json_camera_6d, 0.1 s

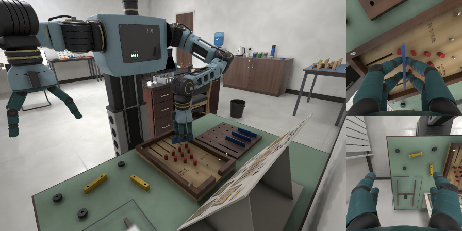R -313 10 425, 2 91 41, 74 -29 61, 112, tips 19 -66 131, 19 66 131, -19 66 131, -19 -66 131. L 41 92 738, 3 91 41, 29 38 -88, 0, tips 19 7 131, 19 -9 131, -19 -8 131, -19 9 131. Base. Camera 1256, -2 -91 -41
{"right": {"position": [-0.313, 0.010, 0.425], "rotation": [-0.674, -0.293, 0.678, 0.738, -0.290, 0.609], "gripper": 0.112, "thumb": [0.019, -0.066, 0.131], "index": [0.019, 0.066, 0.131], "middle": [-0.019, 0.066, 0.131], "ring": [-0.019, -0.066, 0.131]}, "left": {"position": [0.041, 0.092, 0.738], "rotation": [0.955, -0.145, 0.258, 0.294, 0.380, -0.877], "gripper": 0.000, "thumb": [0.019, 0.007, 0.131], "index": [0.019, -0.009, 0.131], "middle": [-0.019, -0.008, 0.131], "ring": [-0.019, 0.009, 0.131]}, "base": [0.000, 0.000, 0.000]}

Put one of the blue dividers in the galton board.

{"right": {"position": [-0.313, 0.010, 0.425], "rotation": [-0.674, -0.292, 0.679, 0.739, -0.290, 0.609], "gripper": 0.112, "thumb": [0.019, -0.066, 0.131], "index": [0.019, 0.066, 0.131], "middle": [-0.019, 0.066, 0.131], "ring": [-0.019, -0.066, 0.131]}, "left": {"position": [-0.024, 0.094, 0.734], "rotation": [0.971, 0.082, -0.226, -0.240, 0.401, -0.884], "gripper": 0.000, "thumb": [0.019, -0.005, 0.125], "index": [0.019, 0.011, 0.121], "middle": [-0.019, 0.012, 0.121], "ring": [-0.019, -0.009, 0.121]}, "base": [0.000, 0.000, 0.000]}
